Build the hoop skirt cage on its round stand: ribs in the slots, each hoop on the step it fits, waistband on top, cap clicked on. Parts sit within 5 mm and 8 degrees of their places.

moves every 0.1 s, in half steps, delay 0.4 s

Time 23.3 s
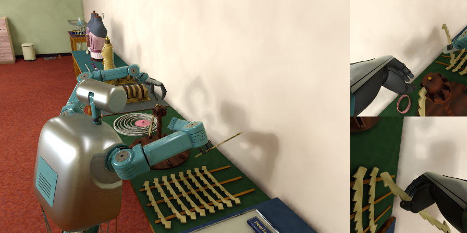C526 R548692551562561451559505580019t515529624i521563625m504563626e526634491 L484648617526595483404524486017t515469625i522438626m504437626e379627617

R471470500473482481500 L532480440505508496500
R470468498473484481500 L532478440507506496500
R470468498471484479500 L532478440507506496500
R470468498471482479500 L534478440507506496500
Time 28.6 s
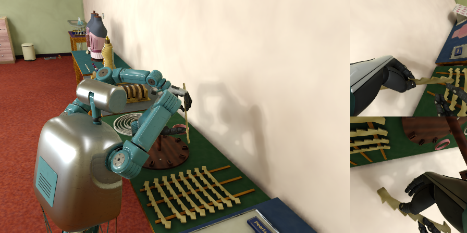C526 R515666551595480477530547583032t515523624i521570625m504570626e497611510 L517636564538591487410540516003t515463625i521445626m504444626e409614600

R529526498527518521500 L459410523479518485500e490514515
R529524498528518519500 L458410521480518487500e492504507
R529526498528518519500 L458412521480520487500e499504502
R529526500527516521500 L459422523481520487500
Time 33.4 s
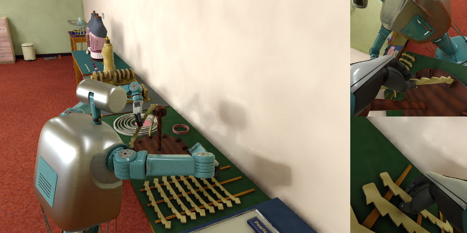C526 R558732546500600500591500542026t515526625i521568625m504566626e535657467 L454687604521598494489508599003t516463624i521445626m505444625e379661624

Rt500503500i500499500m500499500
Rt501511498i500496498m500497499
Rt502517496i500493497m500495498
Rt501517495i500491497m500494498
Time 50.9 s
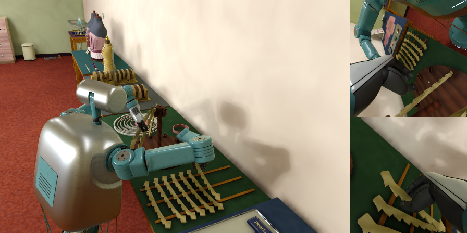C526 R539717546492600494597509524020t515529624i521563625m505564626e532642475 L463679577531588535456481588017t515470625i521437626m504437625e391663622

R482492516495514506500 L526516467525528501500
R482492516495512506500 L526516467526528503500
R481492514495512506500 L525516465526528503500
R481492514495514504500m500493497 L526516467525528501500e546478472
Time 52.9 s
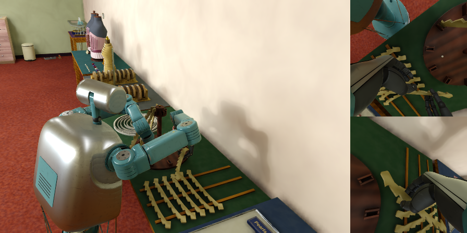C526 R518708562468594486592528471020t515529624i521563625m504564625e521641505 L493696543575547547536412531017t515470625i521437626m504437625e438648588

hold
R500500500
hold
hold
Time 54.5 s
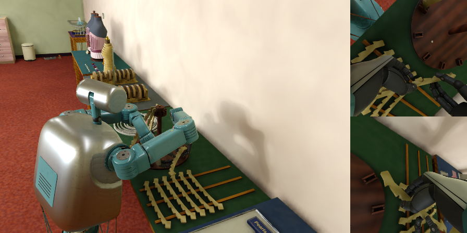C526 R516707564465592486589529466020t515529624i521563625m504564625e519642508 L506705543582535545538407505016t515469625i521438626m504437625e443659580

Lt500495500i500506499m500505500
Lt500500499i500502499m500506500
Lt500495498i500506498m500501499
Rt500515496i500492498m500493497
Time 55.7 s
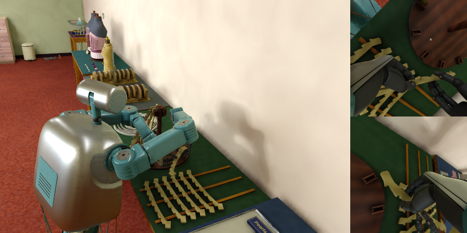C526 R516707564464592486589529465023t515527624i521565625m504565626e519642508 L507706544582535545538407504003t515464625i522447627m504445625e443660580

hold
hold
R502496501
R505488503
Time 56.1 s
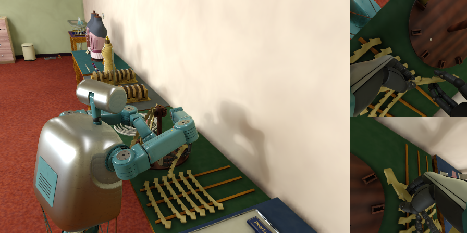C526 R516707564464592486589529465034t515522624i521570625m504572626e519642508 L507706544582535545538407504003t515464625i522447626m504445626e443660580

R511472503 Lt502495499m500502499
R516460506t500503500i500499500m500497499
R518462503500498500500t500505500i500496500m500495499 L498498501498498499500
R514470498501496498500m500495500 L494496502496496499500
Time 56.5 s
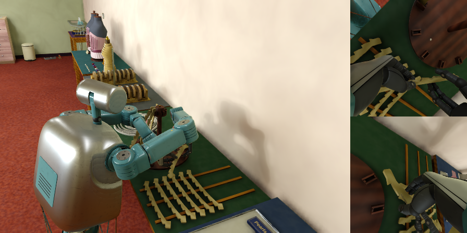C526 R516706564465592486589529465042t515518624i521575625m504575626e518641508 L507706544582535545538407504003t515464625i522447626m504445626e443660580

R512486492503492497500t501500500i500501500m500501500 L485490505489490497500
R509500489503490497500t501504499i500499500m500499500e509488481 L474484505481484493500
R509508487503490497500t500501500m500499500 L467478508476478490500
R508508485505490494500t500503500m500499500 L462476511474476489500e481496535
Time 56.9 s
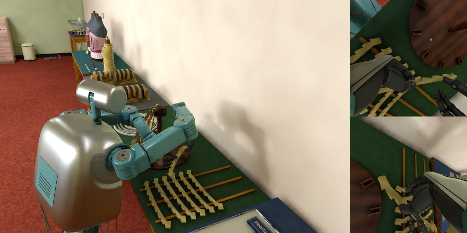C526 R520698564465593486590529467034t515522624i521572625m504571625e518638507 L507705545581536546537407506003t515464625i522447626m504445625e442660580

R508508483505490494500t500508498i500495499m500497499 L462476513474476489500e478474538
R506508486503490497500t500499500i500500501m500500501 L462474513474476489500e477460536
R506508486503488497500i500500501m500500501 L462476511472474491500e475466536
R506508486503488495500 L462476511472474491500e473468535
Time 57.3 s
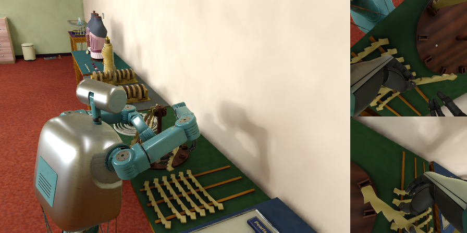C526 R522699562469594486593527475032t515524624i521571625m504571625e520636503 L500701546577539551529408526003t515464625i522447626m504445625e439661587

R508508485505490494500 L464474511474476489500e471478536
R506508484505490496500 L462474511474476489500e471494536
R508508485503490497500 L462476513472474490500
R508508485503488497500 L464476513472474490500
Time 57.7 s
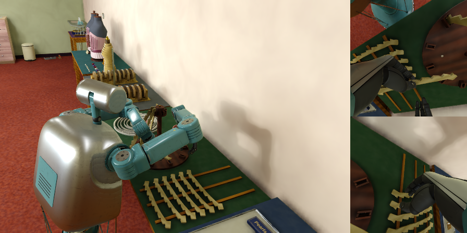C526 R523701559473595486595524483031t515524624i521570626m504570626e523636498 L491696549570544557515414549003t516464625i522447626m504445625e433653595

R506508486503488495500 L462474511474476491500
R506508484503490495500 L462476511474476491500
R508508485505490496500 L467478514474474491500
R508508485505490496500 L473478516474474491500
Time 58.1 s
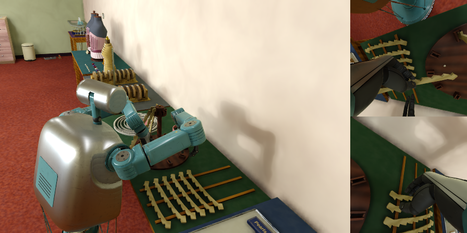C526 R525702555477596487597522492032t515524624i521570626m504570626e526636493 L483691552563550560497425566003t516464625i522447626m504445625e427654602

R508508483503490497500 L484480517476472490500
R506508486503490495500 L495484518477470492500
R506508486503488495500 L504488520479470494500
R506508486505488496500 L506488521479468494500
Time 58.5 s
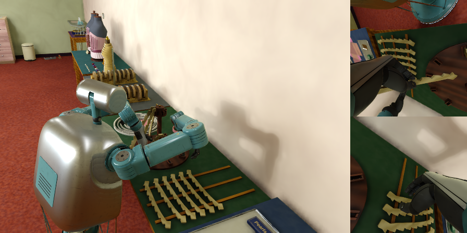C526 R527704552481598489598519500032t515524624i521570626m504570626e528636488 L475686555555558560479440577003t516464625i522447626m504445625e420655608

R506508486505490496500 L504488522479468494500
R508508483503490497500 L505488524479470494500
R508508485503490497500 L505488524479470494500
R508508485503490495500 L506486521479468494500
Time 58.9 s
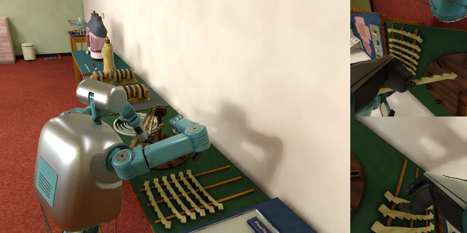C526 R528706549485598490598516509032t515524624i521570626m504570626e529637483 L475683559545565562458455579003t516464625i522447626m504445625e417657611

R508508485505488494500 L506488521481468493500
R506508486505488496500 L505488524481470493500
R506508484503490497500 L505488524479470494500
R506510484503490495500 L507486523479468492500
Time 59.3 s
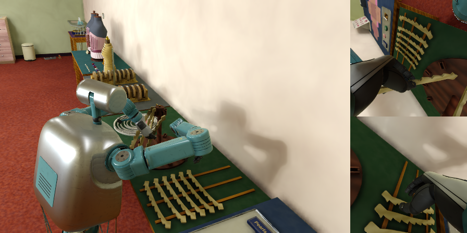C526 R530708546489599492598513516032t515524624i521570626m504570626e531638477 L475681564534573560438469572003t516464625i522447626m504445625e414659612

R508510485503490495500 L505488524479468492500
R508508485505490496500 L505488524479470494500
R506508486505488496500 L505488524479470494500
R508508483503488497500 L505488524479470494500
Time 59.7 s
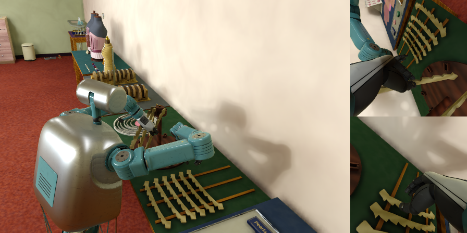C526 R532710543493600494596509525032t515524624i521570626m504570626e532639472 L476679568524580555422483560003t516464625i522447626m504445625e412661614

R508508483503490497500 L505488524479470494500
R506508486505490494500 L505488524479470494500
R506510486505490494500 L504496520482472495500
R506514486503490497500 L503504516486478496500
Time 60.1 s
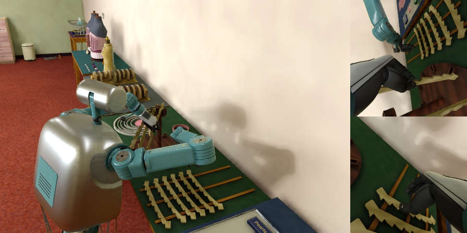C526 R533711539496600497594505533032t515524624i521570626m504570626e533641465 L477676573517587546409495542003t516464625i522447626m504445625e410662615

R505524488501492498500e501506483 L501516510493488496500
R502534493 L500528506498494499500
R501540498502498499500 L501534502
R502544499 L500530500500500500500
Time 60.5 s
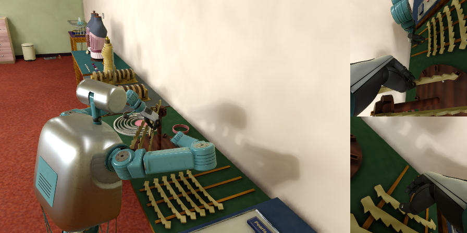C526 R535714536499600499592501540032t515524624i521570626m504570626e533643459 L478676577512592537403503523003t516464625i522447626m504445625e408664615

R500532500 L499520498
R498518501 L500512500
hold
hold
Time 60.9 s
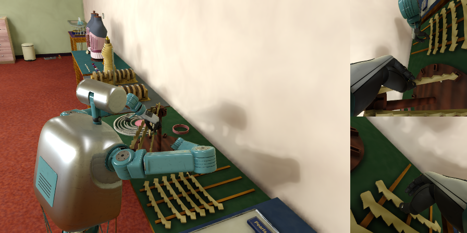C526 R535722535500600500591500542032t515524624i521570626m504570626e534646460 L478682578512593536402504520003t516464625i522447626m504445625e406669616

hold
R502502499
R502506499 L500500500500498500500
R502514499 L500500500499496498500
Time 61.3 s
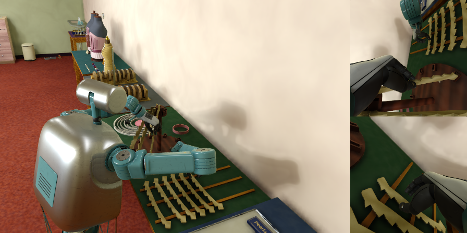C526 R535724535500600500591500542032t515524624i521570626m504570626e534648460 L478683578512593536402504521003t516464625i522447626m504445625e406670616

R500520500 L500500500499496496500
R500524500 L500502500501496496500
R500526500 L500502500501494496500
R500522500 L500504500
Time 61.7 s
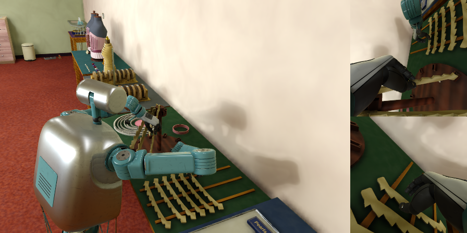C526 R536726535500600500591500542032t515524624i521570626m504570626e534648460 L478683578512593536402505519003t516464625i522447626m504445625e406670616

R499518498t500502501i500496500m500496500 L500508500499496498500
R500512500t500504501i500494500m500494500 L500512500
Ri500494499m500494499 L500514500
R500502500t500506500i500494500m500494500 L500514500
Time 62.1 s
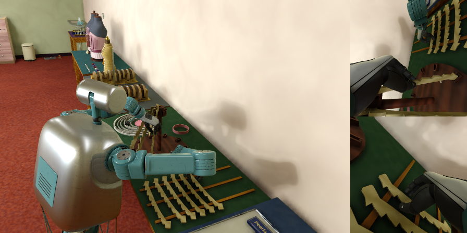C526 R535731535500600500591500542032t515524624i521570626m504570626e535651462 L478684578513592537402508516003t516464625i522447626m504445625e406671616

Rt500503500i500494500m500494500 L500516500
Rt500504499i500499500m500499500 L500516500
Rt501511497i500496498m500498498 L500516500
Rt501518494i500492496m500496497 L500512500
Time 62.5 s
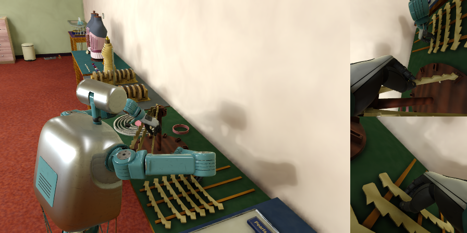C526 R536732535500600500591500542023t515527625i521564625m504564626e535652462 L478687578513592537401508515003t516464625i522447626m504445625e405672615

Rt501518494i500490496
Rt501518495i499489497m500493498
Rt501517495m500493497
hold
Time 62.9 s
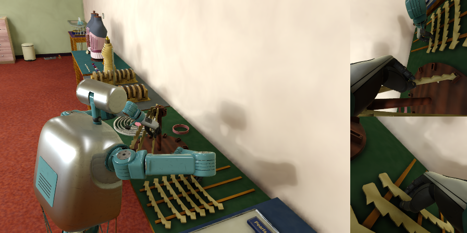C526 R536732535500600500591500542020t516529624i521563625m504564625e535652462 L478690578513592537401508515003t516464625i522447626m504445625e404674615

hold
R500496500 Lt500497499i499502499m500501499
R500490500 Lt499500500i500501500m500501500
R500474500 L500498500t500501500i500499500m500499500
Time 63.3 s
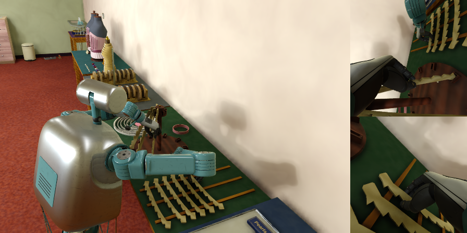C526 R536732535500600500591500542020t515529624i520563625m504564625e535652462 L478690578513592537401508515003t516464625i522447626m504445625e404674615

R500460500 L499496498t500502500i500498500m500498500
R501450502e496470493 L499492496t501502500i500497500m500497500
R500444506501504504500 L498488494t501503500i500497500m500497500
R498440515504508513500 L497472488t500506500i500490500m500493500
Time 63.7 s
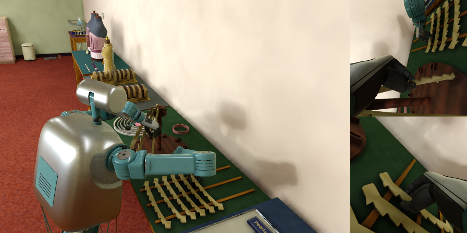C526 R535730535500600500591500542020t515529624i520563625m504564625e534651461 L478690578513592537401508515004t515465625i522447627m504445625e404674615

R496440522508514521500 L495456483t500503499m500495500e520466498
R496440528510518526500 L497446476501502498500i499494499
R495440533510520528500 L501446475505504494500i499499499
R493440533513520530500 L509458474509508489500t500499500
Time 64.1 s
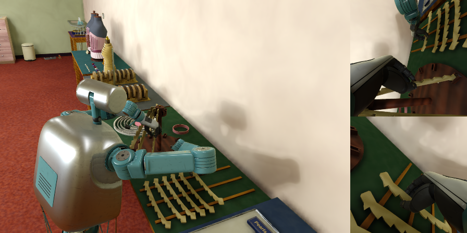C526 R535718537496600502592503540020t515529624i520563625m504564625e534645459 L477687577513592537401508515012t516469625i522442626m504440625e406672615

R493440533513520530500 L517468472514512483500
R493440533513520530500 L521476471517514480500
R494440535513520530500 L521480473519514478500
R493440533513520530500e496482514 L523482472518516476500
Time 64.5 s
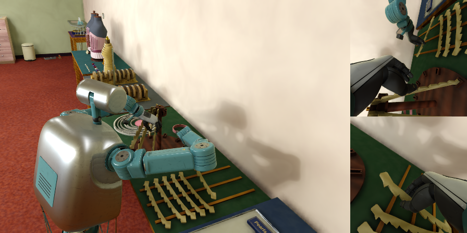C526 R533705544476596512594520527020t515529624i520563625m504564625e533641459 L478676571518590539402512518018t516470624i521437625m504437625e411665614

R493440533513520530500 L523482472518516476500
R493442533513520530500t500516495i500488496 L524482474519516478500
R493442531513520530500 L524482474519516478500
R493442531513520530500 L524482474519516478500
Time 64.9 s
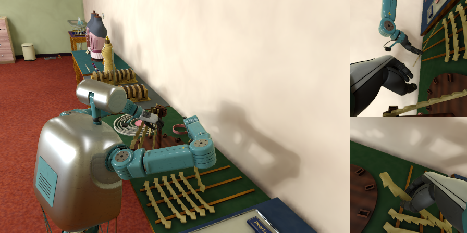C526 R531692551459587526591538516020t515529624i520563625m504564625e532638462 L484671566537580548408524531017t516469624i521437625m504437625e414663612

R493442533513520530500 L524482474519516478500
R493444533511522530500 L524482474516516477500
R491444532511522530500 L524482476516516477500
R491442532513520530500 L524484476519516478500
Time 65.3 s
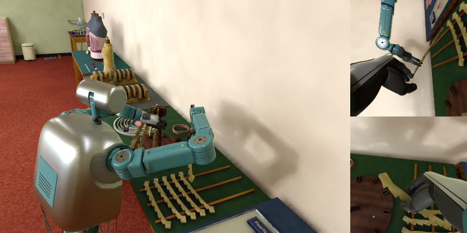C526 R529679559446573541582557508020t514529624i521562625m504564625e532636464 L489666560555565552417533545017t516469624i521437625m504437625e416663610

R491442532512520528500e496486514 L524484476519514478500e503500497
R491448532512518526500 L522484477517514478500
R491454528511516524500t503517495 L519486480515514481500
R495470518507512517500 L515492487511510486500
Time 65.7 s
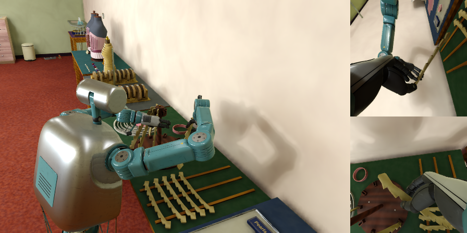C526 R527666567439556555568573501020t514529624i521562625m504564625e531634468 L495662555570548553429539559017t516469624i521437625m504437625e417664610

R498484509503506510500 L508496493
R499492502501502504500 L503498497501502498500
hold
R500500500
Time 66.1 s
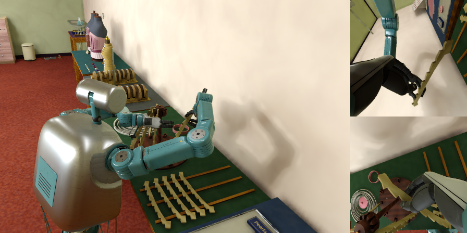C526 R525656573438541566555584500020t514529624i521562625m504564625e530633471 L500658551580532550440541569017t516469624i521437625m504437625e418665609

hold
hold
L502502501
L507506504502498499500
L518514511505498496500
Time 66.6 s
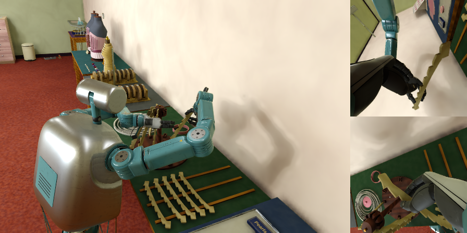C526 R525655573437540567554584500020t514529624i521562625m504564625e530633471 L500658550581531550442541570017t516469624i521437625m504437625e418665609

L527520515508496493500
L533520521
L533516521504498499500
L531514522504500499500e497502503
L527510519t500497500i500502500m500503500e497500503
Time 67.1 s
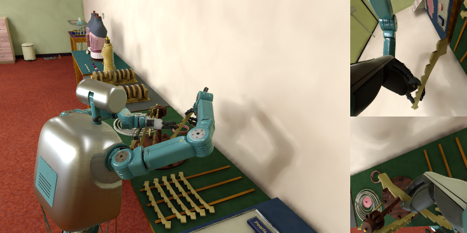C526 R525655573437540567554584499020t514529624i521562625m504564625e530633471 L504660553581527552441540570017t516469624i521437625m504437625e418668609

L519506513t500495500i500505500m500505500e499500502
L510502507m500505500
Lt499495500i500505500m500505500
Lt499495500i500505500m500505500
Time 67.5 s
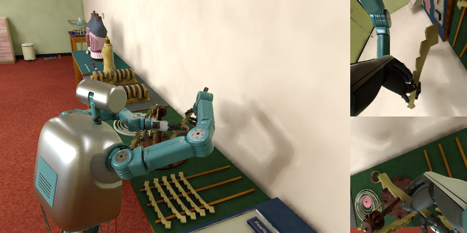C526 R525655573437540567554584499020t514529624i521562625m504564625e530633471 L511663557581525553441539571016t516469624i521437625m504438625e417669609

Lt500495500i500505500m500505500
Lt500500499i500506500m500501500
Lt500496499i500502499m500502499
hold
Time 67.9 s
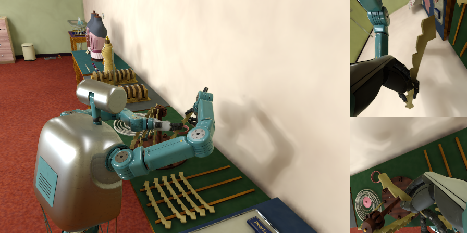C526 R525655573437540567554584500020t515529624i521562625m504564625e530633471 L512664558581525553441539571004t515463625i521443626m504444626e417669609

R500498500 Li500500499
R500492500e500498500 L500494500m500501499e498510494
R498480499502500499500e498496501 L499482498e494516487
R498468499t504517495e496488501 L497470497e491508482
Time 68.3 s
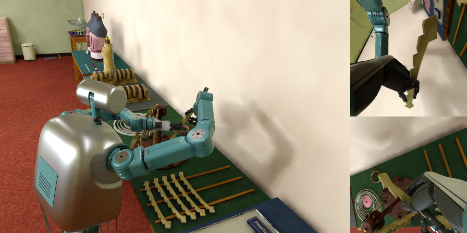C526 R525655573437540567554584500020t515529624i521562625m504564625e530633471 L512664558581525553441539571003t515463625i521445626m504445626e417669609

R498460499e493480504 L497460497e488496481
R498452499e490474507 L498452499e487486479
R500444500e488468510 L500444500e489478478
R500448500e488464508 L500450500e488474481
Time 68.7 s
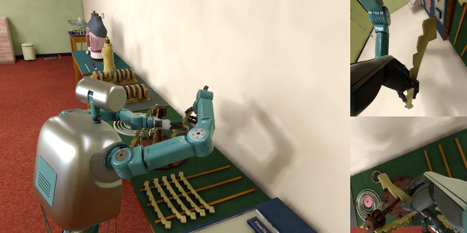C526 R525650573438540567554584500020t515529624i521562625m504564625e530631471 L512660558581525553441539571003t515462625i521444626m504444626e416670607

R500458500e487464504 L499458498499500498500e487472483
R500460500e488464503 L500460500e487470485
R500458500e488464503 L500458500e490468486
R498460501e488466503 L500460500e490470486
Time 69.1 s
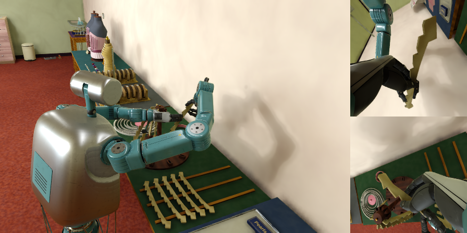C526 R524639573438540567554584500020t515529624i521562625m504564625e527625473 L511649558581525553441539571003t515462625i521444626m504444626e414666603

R500462500e488466503 L500464500e490470486
R500464500e488466503 L500466500e490470486
R500462500e488466503 L500462500e490468486
R501460502e487464506 L501460502e490466486
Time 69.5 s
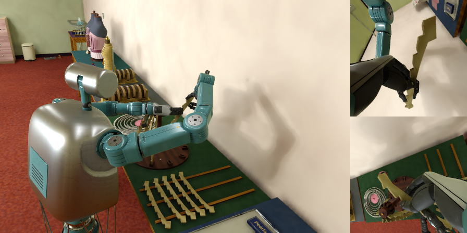C526 R524630573438540567554584500020t516529624i521562625m504564625e525617474 L511640558581524553442540571003t515462625i521444626m504444626e411659600

R501458502e487462506 L501458502e492464486
R500462500e487462506 L500460500e492466486
R500460500e488462503 L500460500e492466486
R502460499t502517495e487462506 L500460500e492468486
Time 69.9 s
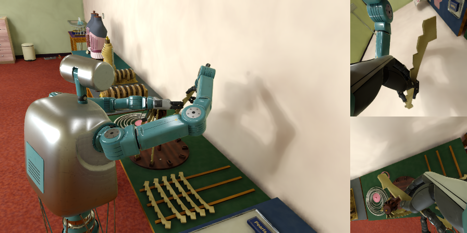C526 R524622573438540567554584500020t516529624i521562625m504564625e522609475 L511631558581524553442540571003t515462625i521444626m504444625e409652597

R502460501e487462506 L501460502e494468485
R501464502e488464508 L501464502e494470485
R501466502e489466505 L502466501e493472483
R501474502e490468503 L502472499e491476482
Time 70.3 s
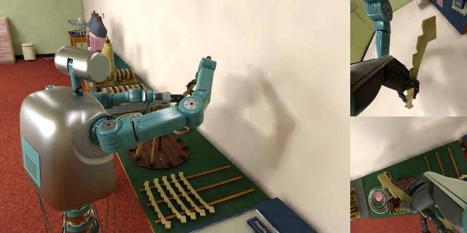C526 R525613573438540567554584500020t516529624i521562625m504564625e520601476 L511623558581524553442540571003t515462625i521444626m504444626e407645594

R501486502e493482504 L500484500501500502500t502496499i500502499e494488485
L501496502e497502490
hold
hold
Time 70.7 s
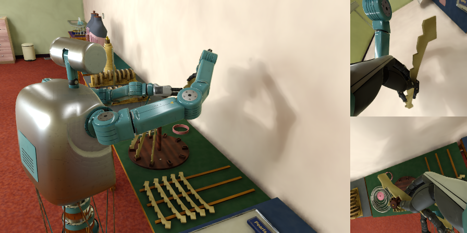C526 R525606573437540567554584500020t516529624i521562625m504564625e517594477 L512615558581524553442540571003t515462625i521444626m504444625e406639590

hold
hold
B500501499
B501502493
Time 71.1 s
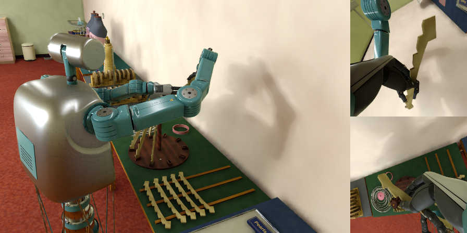C526 R525606573438540567554584500020t516529624i521562625m504564625e517593477 L512615558581525553441539571003t515462625i521444625m504444625e405639589

R500498500498500501500 B502505482
Rt501517495 B503508469
B504510458
B506513448
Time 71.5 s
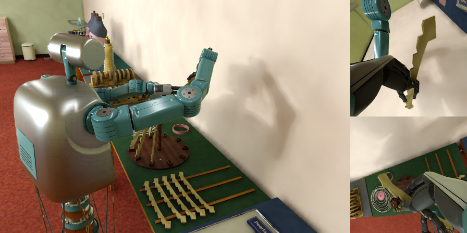C526 R525606573438540568554584500020t516529624i521562625m504564625e517593476 L512615558581525553442539571003t515462625i521444625m504444625e406639590

B507515440
B508517433
B509518429
B509518426
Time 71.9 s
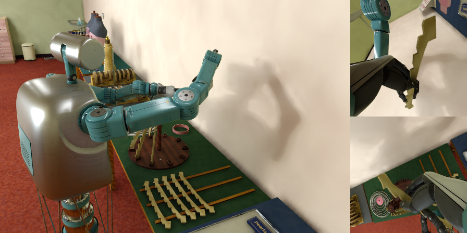C526 R534606560447540575553584492020t515529624i521562625m504564625e513593466 L519615547587525542451539578003t515462625i521444625m504444625e417639592

B509518425
Lt500496499 B509518427
B508518431
B507516436
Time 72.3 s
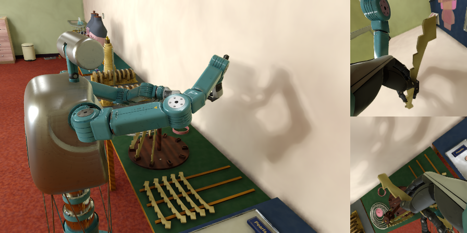C526 R544606536465540584550584481020t515529624i521562625m504564625e504593449 L527615527594525522469539587003t515462625i521444625m504444625e438639592

B507514443
B506512452
B504509462
B502506474
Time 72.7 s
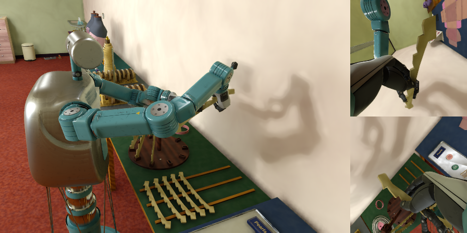C526 R550606511484540590545584471020t515529624i521562625m504564625e491593435 L531615505597525501489539591003t515462625i521444625m504444625e458639589

B501504486
hold
hold
hold
